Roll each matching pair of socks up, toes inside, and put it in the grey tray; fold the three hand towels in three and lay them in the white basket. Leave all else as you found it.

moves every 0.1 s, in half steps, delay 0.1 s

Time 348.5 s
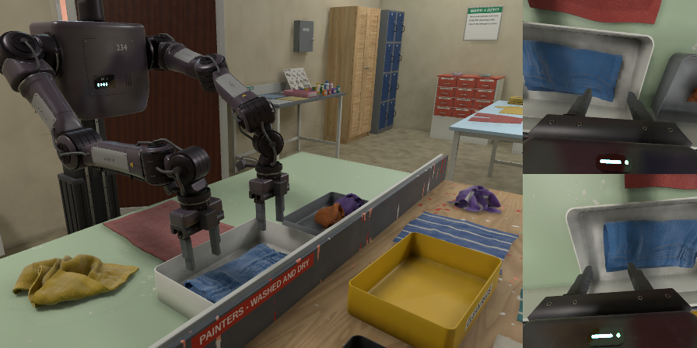C518 R464617442509600497563497577065e382567492 L501617487504600491564504577066e459525553

R498456503e507450493 L494454508e494464495
R498458503e506452495 L494458508e490466493
R498460503e506450495 L494458508e490466493
R499460502e506450495 L494460508e489468492
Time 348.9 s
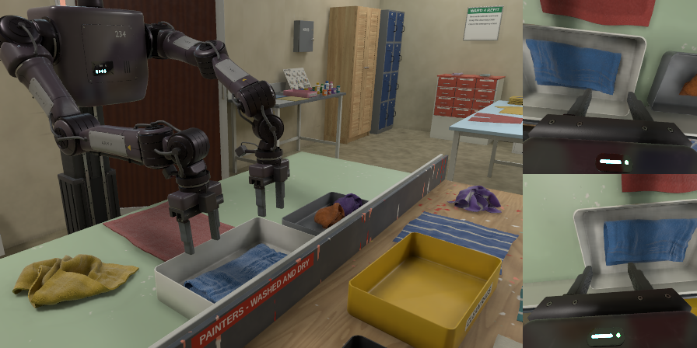C518 R464607442509600497563497577065e382558492 L502608487504600491564504577066e459516553

R497466500e506450495 L494468508e484474488
R498480503e506462495 L494480508e484486488
L494490508
hold
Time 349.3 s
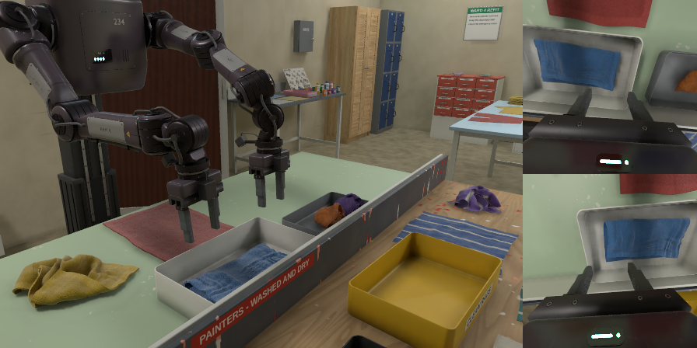C518 R464602442509600497563497577065e382549492 L501602487504600491564504577066e458509552

hold
hold
hold
R491496509500506500495 L487498518500504500495
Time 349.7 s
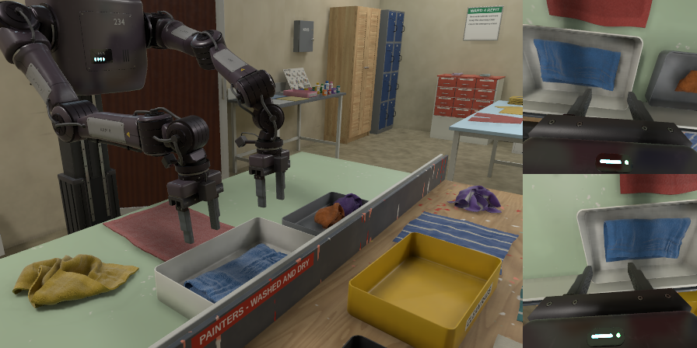C518 R464602442509600497563497577065e382549492 L502602487504600491564504577066e458509552

R487496515500512500500 L482498524500510500500
R482498524498520499495 L478498531498520499495
R477500532497526500500 L473498537498526499500
R469502537497530500500 L468500541498530499500
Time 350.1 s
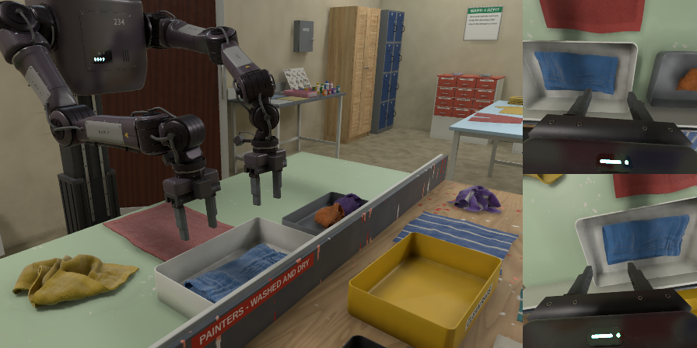C518 R461602445509599495572497570060e379553495 L498602491504599491572504570066e466506560

R465502539498532499495 L462502542498532499500
R463504540498532499500 L461504543498532499500
R462506542498532499495 L460506545497532500500
R461508543500532500500 L459508547499532502495
